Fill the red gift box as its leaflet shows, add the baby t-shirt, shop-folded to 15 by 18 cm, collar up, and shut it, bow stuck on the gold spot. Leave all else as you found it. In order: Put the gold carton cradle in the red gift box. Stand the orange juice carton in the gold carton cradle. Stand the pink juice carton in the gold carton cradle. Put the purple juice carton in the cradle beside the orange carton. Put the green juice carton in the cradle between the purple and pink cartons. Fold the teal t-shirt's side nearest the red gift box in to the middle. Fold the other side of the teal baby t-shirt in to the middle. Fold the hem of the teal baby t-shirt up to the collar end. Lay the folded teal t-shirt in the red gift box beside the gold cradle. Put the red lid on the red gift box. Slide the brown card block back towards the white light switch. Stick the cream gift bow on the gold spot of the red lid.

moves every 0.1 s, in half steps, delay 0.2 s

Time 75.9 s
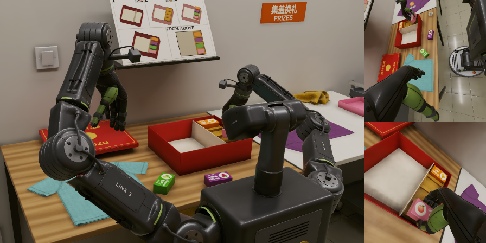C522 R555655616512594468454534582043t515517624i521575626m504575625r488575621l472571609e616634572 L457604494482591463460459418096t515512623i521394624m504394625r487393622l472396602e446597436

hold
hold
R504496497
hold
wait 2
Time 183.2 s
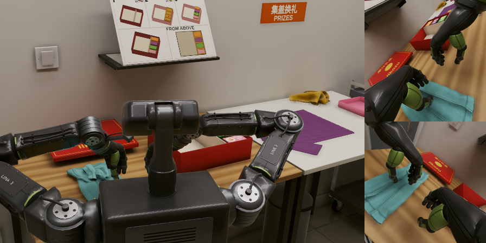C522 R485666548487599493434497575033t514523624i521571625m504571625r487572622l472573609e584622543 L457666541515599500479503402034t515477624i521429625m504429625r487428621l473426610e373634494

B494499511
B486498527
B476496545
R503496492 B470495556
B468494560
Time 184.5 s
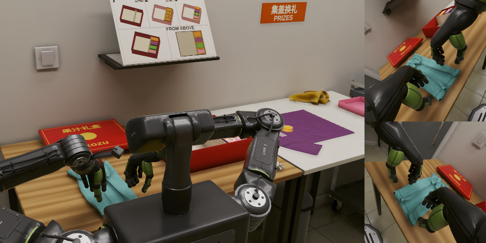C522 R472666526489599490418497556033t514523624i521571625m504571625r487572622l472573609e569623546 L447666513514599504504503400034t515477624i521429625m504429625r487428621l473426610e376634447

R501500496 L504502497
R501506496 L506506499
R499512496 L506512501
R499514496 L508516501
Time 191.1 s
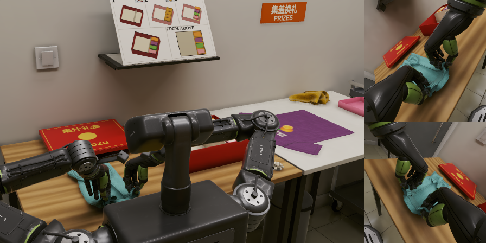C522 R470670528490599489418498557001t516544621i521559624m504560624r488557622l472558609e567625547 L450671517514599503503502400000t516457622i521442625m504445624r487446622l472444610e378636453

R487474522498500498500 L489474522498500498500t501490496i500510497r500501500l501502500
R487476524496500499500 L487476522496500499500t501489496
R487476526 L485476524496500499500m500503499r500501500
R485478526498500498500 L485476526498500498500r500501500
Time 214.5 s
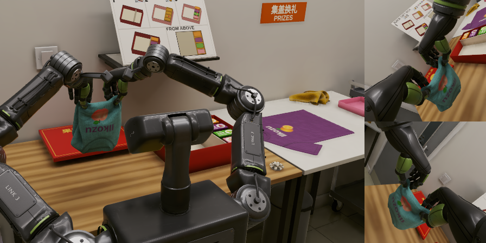C522 R450610562478595522416470546005t516538623i521559625m504558625r487553622l473555609e551603539 L430612549493595530493530405004t517458622i521439625m504439625r487445622l472442610e391611459

R504498497
hold
hold
hold
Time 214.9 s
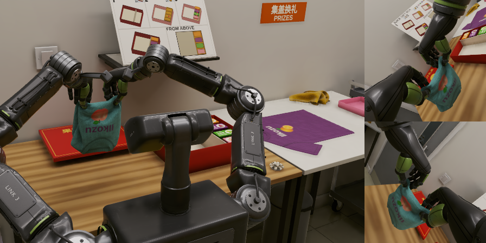C522 R450610562478595522416470546005t516538623i521559625m504558625r487553622l473555609e551603539 L430612549493595530493530405004t517458622i521439625m504439625r487445622l472443610e391611459

hold
hold
R502498498
hold
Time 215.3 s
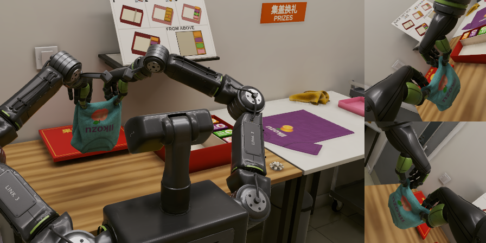C522 R451610561478595522416470546005t516538623i521559625m504558625r487553622l473555609e551603539 L430612549493595530493530405004t517458622i521439625m504439625r487445622l472443610e391611459

B500498500
B500492500
B500482500
B500472500
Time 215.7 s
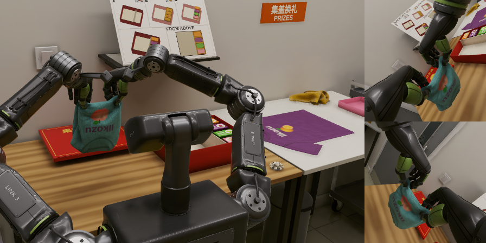C522 R451610561478595522416470546005t516538623i521559625m504558625r487553622l473555609e552603540 L430612549493595530493530405004t517458622i521439625m504439625r487445622l472443610e393611460

Rt500508498m500497499 B500463500
Rt500510497i499493498 B500454500
Rt499506499i499495499 B500447501
R502498498t499506498m500498499 B500442501
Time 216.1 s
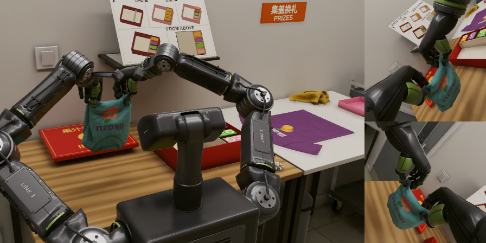C522 R462610568478595522416470546005t517538623i521559625m504558625r487553622l473555609e566603547 L442612556493595530493530405004t517458622i521439625m504439625r487445622l472443610e406611467

Rr500499500l500499500 B500438501
Rt500507498i500494498 B500435501
B500434501
B500435500
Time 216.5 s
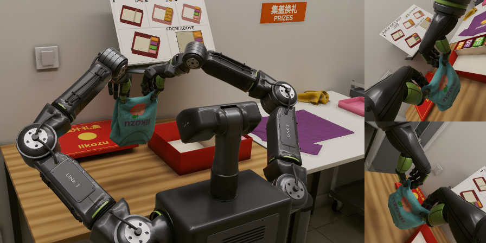C522 R481610578478595522416470546005t516538624i520559626m504557625r487553622l473555609e582603556 L461612566493595530494530405004t517458622i521439625m504439625r487445622l472443610e423611476

B500437500
B500440501
Rm500497499 B500445501
B500451500
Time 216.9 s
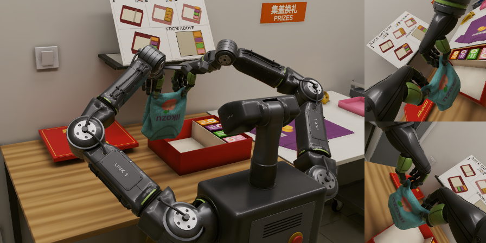C522 R506610592478595522416470545005t516538624i521559625m504558625r487553622l472554609e606603570 L486612580493595530494530405004t517458622i521439625m504439625r487445622l472443610e447611489

B500459500
B500468500
Rr500499500 L495498495 B500477501
B500486500
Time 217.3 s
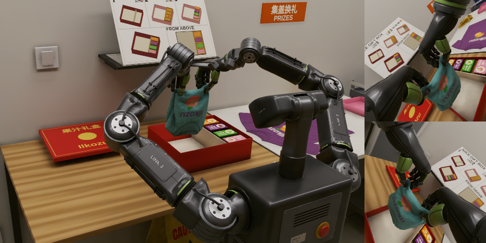C522 R527610603478595522416470545005t516538624i521559625m504557625r487553622l472554609e628603582 L507612591492595530494530405004t517458622i521439625m504439625r487445622l472443610e469611501

hold
hold
hold
hold
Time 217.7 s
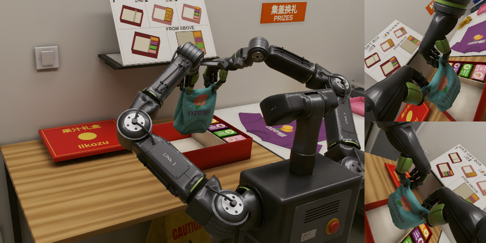C522 R531610606478595522416470545005t516538624i521559625m504557625r487552622l472554609e631603584 L511612594493595530494530405004t517458622i521439625m504439625r487445622l472443610e472611503

hold
hold
hold
hold
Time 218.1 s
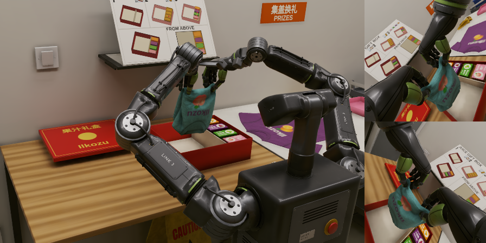C522 R530610605478595522416470545005t516538624i521559625m504557625r487552622l472554609e631603583 L510612593493595530494530405004t517458622i521439625m504439625r487445622l472443610e472611503

hold
hold
hold
hold
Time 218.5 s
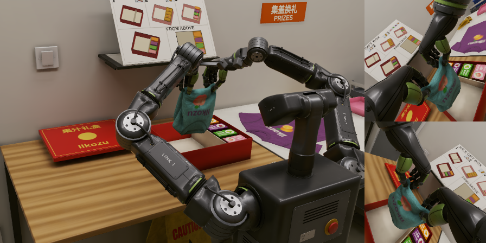C522 R530610605478595522416470545005t516538624i521559625m504557625r487552622l472554609e631603583 L510612593493595530494530405004t517458622i521439625m504439625r487445622l472443610e472611503

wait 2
R505502493 L503502495
R509506489 L507506491
R514510486 L512510486
R516512482500502500500 L516512482
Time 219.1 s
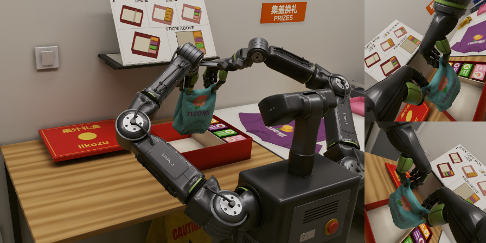C522 R531611605478595522416470545005t516538624i521559625m504557625r487552622l472554609e631603584 L511612593493595530494530405004t517458622i521439625m504439625r487445622l472443610e472611503

R517514479 L516516482
R516516482 L514516482498502500500
R514520484 L510518484
R512522486498500498500 L510522486
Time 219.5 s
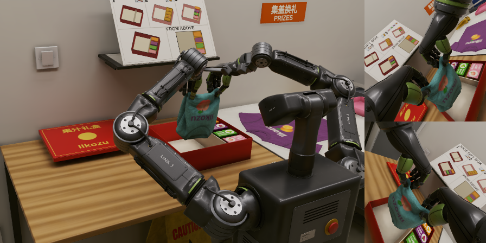C522 R534615601478595523416470546005t516538624i521559625m504557625r487552622l472554609e636604584 L514616589493595530493529405004t517458622i521440625m504439625r487445622l472443610e470612501

R508524487 L509524489
R507526489 L507524489
R507526491498500500500 L505526491498500498500
R507526491 L505528491
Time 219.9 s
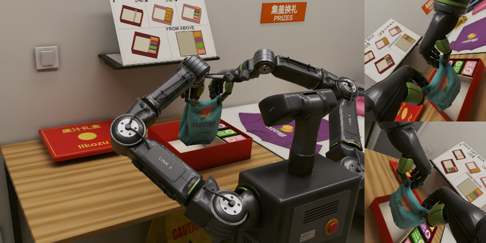C522 R536620598479595522416471546005t516538624i521559625m504557625r487552622l472554609e639606585 L516621587493595530493529405004t517458622i521440625m504439625r487445622l472443610e468615500

R505526493498500498500e508504501 L503528494
R505526493 L503526494498500500500
R503526495498500498500 L501526496498500498500
R502528498496500499500 L500526498498500498500
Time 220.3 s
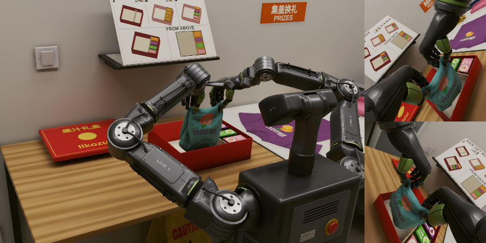C522 R537626597479596520416472547005t516538624i521559625m504557625r487552622l472554609e640608585 L517627586494596528493528404004t517458622i521440625m504439625r487445622l472443610e467617500

R500528500496500499500 L500528500496500499500
R500528500498500498500 L500528500496500499500e496506499
R500528500497500496500 L500528500496500499500
R498526502495500497500 L498524502496500499500
